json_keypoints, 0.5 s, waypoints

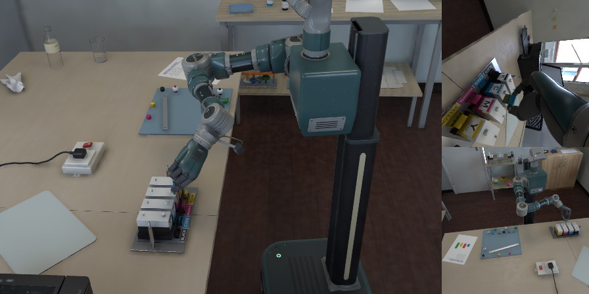R 470 184 882, 66 -10 -75, 14 99 0, 10, tips 16 28 124, 16 62 125, 6 45 63, -10 43 56, -22 42 50. Base. Camera 335 1285 1768, 0 -82 -57, -100 3 -5
{"arm": {"points": [390.9, 195.1, 971.6, 467.9, 168.7, 882.2, 472.1, 198.6, 882.1], "thumb": [15.7, 28.3, 123.9], "index": [15.8, 62.3, 125.5], "middle": [6.3, 44.7, 62.6], "ring": [-9.7, 43.5, 55.5], "little": [-22.1, 42.2, 50.4]}, "base": [0.0, 0.0, 0.000]}

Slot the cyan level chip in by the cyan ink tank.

{"arm": {"points": [381.2, 225.0, 904.1, 459.1, 203.7, 814.8, 462.0, 223.5, 814.8], "thumb": [16.0, 38.7, 121.6], "index": [17.3, 51.3, 122.3], "ring": [-9.8, 42.8, 55.8], "little": [-21.5, 41.3, 51.1]}, "base": [0.1, 0.4, 0.000]}
